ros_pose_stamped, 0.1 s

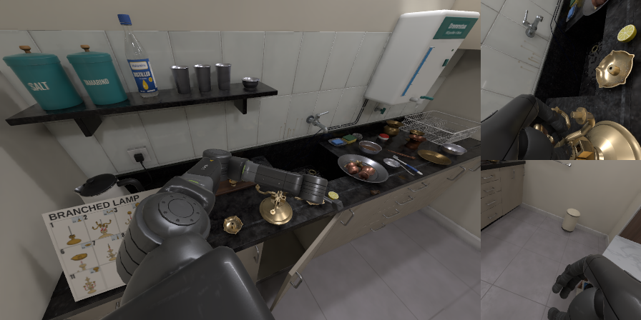R 97 -733 221, 9 32 -94, 96 -27 0, 19, tips 15 30 124, 23 64 125, 7 64 125, -10 40 66, -22 39 59. L 446 333 150, -11 36 -93, -84 -53 -11, 3, tips 15 -35 123, 22 -52 125, 6 -55 125, -10 -43 55, -22 -42 51. Base. Head 57 38. Camera 36 70 667, 43 66 -61, 84 -54 0
right_pose: {position: {x: 0.0966, y: -0.7330, z: 0.2206}, orientation: {x: -0.786, y: -0.594, z: -0.135, w: 0.101}}
right_gripper: {position: 0.0193}
right_thumb: {thumb_x: 0.0151, thumb_y: 0.0298, thumb_z: 0.1238}
right_index: {index_x: 0.0232, index_y: 0.0641, index_z: 0.1252}
right_middle: {middle_x: 0.0065, middle_y: 0.0641, middle_z: 0.1255}
right_ring: {ring_x: -0.0101, ring_y: 0.0403, ring_z: 0.0658}
right_little: {little_x: -0.0218, little_y: 0.0394, little_z: 0.0594}
left_pose: {position: {x: 0.4463, y: 0.3326, z: 0.1498}, orientation: {x: -0.866, y: 0.463, z: 0.133, w: 0.134}}
left_gripper: {position: 0.0030}
left_thumb: {thumb_x: 0.0147, thumb_y: -0.0352, thumb_z: 0.1233}
left_index: {index_x: 0.0224, index_y: -0.0518, index_z: 0.1248}
left_middle: {middle_x: 0.0060, middle_y: -0.0546, middle_z: 0.1250}
left_ring: {ring_x: -0.0101, ring_y: -0.0434, ring_z: 0.0555}
left_little: {little_x: -0.0218, little_y: -0.0417, little_z: 0.0506}
base: {forward: 0.0000, left: 0.0000, turn_left: 0.000}
head: {pan: 0.998, tilt: 0.663}

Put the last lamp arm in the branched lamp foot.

right_pose: {position: {x: 0.0963, y: -0.7328, z: 0.2208}, orientation: {x: -0.787, y: -0.594, z: -0.135, w: 0.101}}
right_thumb: {thumb_x: 0.0152, thumb_y: 0.0298, thumb_z: 0.1238}
right_index: {index_x: 0.0232, index_y: 0.0633, index_z: 0.1253}
right_middle: {middle_x: 0.0063, middle_y: 0.0640, middle_z: 0.1247}
right_ring: {ring_x: -0.0102, ring_y: 0.0403, ring_z: 0.0654}
right_little: {little_x: -0.0216, little_y: 0.0387, little_z: 0.0587}
left_pose: {position: {x: 0.4466, y: 0.3328, z: 0.1471}, orientation: {x: -0.865, y: 0.462, z: 0.152, w: 0.127}}
left_gripper: {position: 0.0000}
left_thumb: {thumb_x: 0.0166, thumb_y: -0.0563, thumb_z: 0.1153}
left_index: {index_x: 0.0202, index_y: -0.0398, index_z: 0.1195}
left_middle: {middle_x: 0.0054, middle_y: -0.0451, middle_z: 0.1206}
left_ring: {ring_x: -0.0102, ring_y: -0.0437, ring_z: 0.0552}
left_little: {little_x: -0.0214, little_y: -0.0417, little_z: 0.0506}
